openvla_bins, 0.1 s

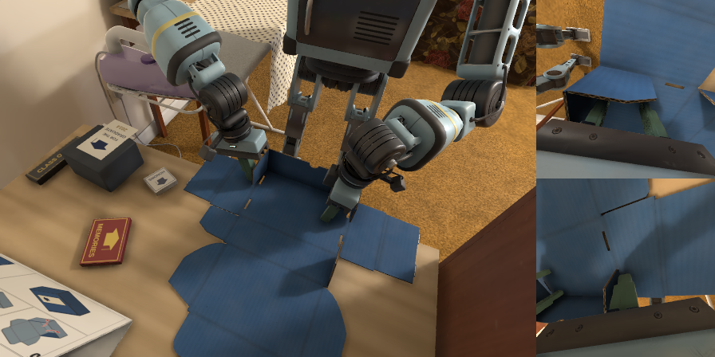R -40 -10 700, 21 70 68, -89 -15 44, 0. L 140 63 662, -20 57 80, -40 70 -59, 50. Base. Camera 565, 4 -63 -78

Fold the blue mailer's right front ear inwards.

139 129 127 138 126 126 1 128 128 128 128 128 128 116 128 128 128
